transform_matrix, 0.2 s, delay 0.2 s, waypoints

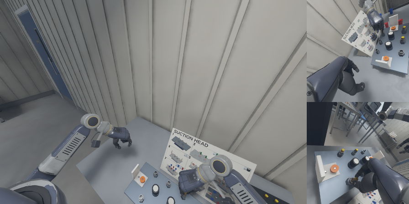R 333 -80 137, 1 0 -100, -34 94 0, 1, tips 15 35 124, 16 57 126, 6 45 63, -11 43 56, -22 42 51. L 423 273 242, 0 0 -100, -50 87 0, 22, tips 15 -21 124, 15 -73 125, 6 -43 74, -10 -40 66, -21 -39 60. Base. Camera 120 23 765, 82 21 -54, 25 -97 0
right matrix: -0.942 -0.337 0.005 0.333 -0.337 0.942 0.000 -0.080 -0.005 -0.002 -1.000 0.137; gripper: 0.001; thumb: 0.015 0.035 0.124; index: 0.016 0.057 0.126; middle: 0.006 0.045 0.063; ring: -0.011 0.043 0.056; little: -0.022 0.042 0.051
left matrix: -0.867 -0.499 0.003 0.423 -0.499 0.867 0.000 0.273 -0.002 -0.001 -1.000 0.242; gripper: 0.022; thumb: 0.015 -0.021 0.124; index: 0.015 -0.073 0.125; middle: 0.006 -0.043 0.074; ring: -0.010 -0.040 0.066; little: -0.021 -0.039 0.060
base: 0.000 0.000 0.000

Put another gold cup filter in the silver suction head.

right matrix: -0.941 -0.337 0.005 0.333 -0.337 0.941 -0.001 -0.080 -0.005 -0.002 -1.000 0.125; gripper: 0.000; thumb: 0.017 0.049 0.120; index: 0.018 0.043 0.121; middle: 0.006 0.045 0.062; ring: -0.010 0.043 0.056; little: -0.022 0.042 0.052
left matrix: -0.867 -0.499 0.005 0.423 -0.499 0.867 -0.003 0.273 -0.003 -0.006 -1.000 0.242
